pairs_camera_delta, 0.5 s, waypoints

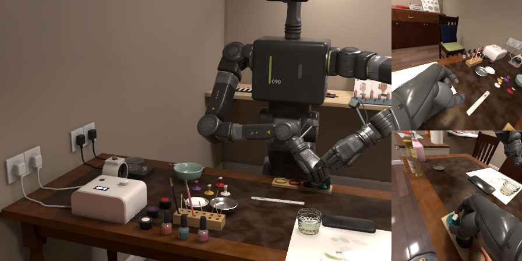R 453 181 1650, 43 82 38, 31 26 -92, 18, tips 15 23 124, 15 70 126, 7 43 73, -10 41 65, -22 39 58. L 384 102 1432, -58 57 59, 58 -22 79, 19, tips 15 -23 124, 16 -71 126, 6 -43 74, -10 -40 66, -21 -38 59. Base. Camera 662, 0 -96 -28

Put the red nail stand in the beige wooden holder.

R: position x=-15 y=-20 z=-7 rotation rx=+0.0 ry=+0.0 rz=+0.0 grip=-1 thumb thumb_x=+0 thumb_y=+0 thumb_z=+0 index index_x=+0 index_y=+0 index_z=+0 middle middle_x=+0 middle_y=+0 middle_z=+1 ring ring_x=+0 ring_y=+0 ring_z=+1 little little_x=+1 little_y=+0 little_z=+1 | L: position x=+0 y=+0 z=+0 grip=+1 thumb thumb_x=+0 thumb_y=+1 thumb_z=+0 index index_x=+0 index_y=+0 index_z=+0 middle middle_x=+0 middle_y=+0 middle_z=+0 ring ring_x=+0 ring_y=-1 ring_z=+0 little little_x=+0 little_y=+0 little_z=+0 | base forward=+0 left=+1 turn_left=+0.0
